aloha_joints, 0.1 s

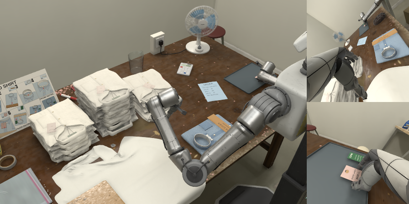R joints 10 31 -4 73 -8 -69 108, 578 -624 22, 34 -2 -94, -5 -100 0, 28, tips 13 18 135, 16 78 136, 6 47 80, -11 44 72. L joints 4 53 25 114 -93 95 126, 447 398 342, 23 7 -97, -39 92 -3, 104, tips 9 10 133, 25 -112 135, 6 -113 135, -11 -113 131. Torso joints 823. Base. Camera -369 1155 1373, 60 -47 -65, -61 -79 0
[0.066, 0.917, 0.445, 1.982, -1.631, 1.650, 2.191, 1.00, 0.009, 0.010, 0.133, 0.025, -0.112, 0.135, 0.006, -0.113, 0.135, -0.011, -0.113, 0.131, 0.175, 0.545, -0.074, 1.279, -0.148, -1.209, 1.880, 0.27, 0.013, 0.018, 0.135, 0.016, 0.078, 0.136, 0.006, 0.047, 0.080, -0.011, 0.044, 0.072, 0.823, 0.000, 0.000, 0.000]

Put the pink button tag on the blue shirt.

[0.066, 0.917, 0.445, 1.982, -1.631, 1.650, 2.191, 1.00, 0.009, 0.010, 0.133, 0.025, -0.112, 0.135, 0.006, -0.113, 0.135, -0.011, -0.112, 0.131, 0.175, 0.544, -0.074, 1.278, -0.148, -1.208, 1.881, 0.25, 0.013, 0.019, 0.133, 0.016, 0.076, 0.135, 0.006, 0.047, 0.079, -0.011, 0.044, 0.071, 0.823, 0.000, 0.000, 0.000]
